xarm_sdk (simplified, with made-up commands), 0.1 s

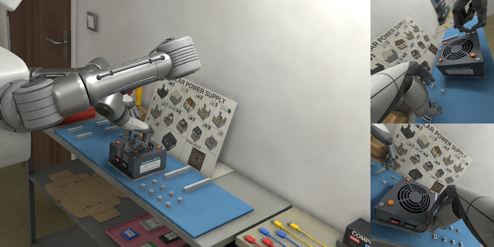R 532 -57 120, 4 2 -100, 97 -22 4, 0, tips 18 40 122, 19 62 124, 7 48 69, -11 47 61. L 635 165 107, 0 0 -100, -63 78 0, 62, tips 12 -12 134, 25 -90 135, 6 -90 135, -11 -90 131. Base. Camera -435 -1270 922, 64 65 -41, 74 -67 9
right.set_servo_cartesian([531.8, -57.2, 120.2, 177.8, -1.5, 77.2])
right.set_gripper_position(0)
right.move_thumb(18.0, 40.3, 122.3)
right.move_index(18.9, 61.8, 123.5)
right.move_middle(6.9, 48.3, 68.9)
right.move_ring(-10.9, 46.7, 60.8)
left.set_servo_cartesian([634.6, 164.7, 106.8, 179.8, 0.1, -140.8])
left.set_gripper_position(506)
left.move_thumb(12.2, -11.9, 134.0)
left.move_index(25.0, -89.5, 135.2)
left.move_middle(6.1, -90.1, 135.5)
left.move_ring(-11.2, -90.1, 131.3)
base.move(0.0, 0.0, 0.0)

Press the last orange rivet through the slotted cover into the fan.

right.set_servo_cartesian([532.1, -57.3, 119.4, 182.5, 0.4, 77.1])
right.move_thumb(19.0, 45.3, 120.2)
right.move_index(19.6, 57.7, 121.6)
right.move_middle(6.9, 48.3, 69.1)
right.move_ring(-10.9, 45.7, 61.8)
left.set_servo_cartesian([634.8, 164.7, 106.7, 179.7, 0.1, -140.8])
left.set_gripper_position(504)
left.move_thumb(12.2, -11.7, 134.0)
left.move_index(24.9, -89.1, 135.5)
left.move_ring(-11.2, -89.6, 131.3)
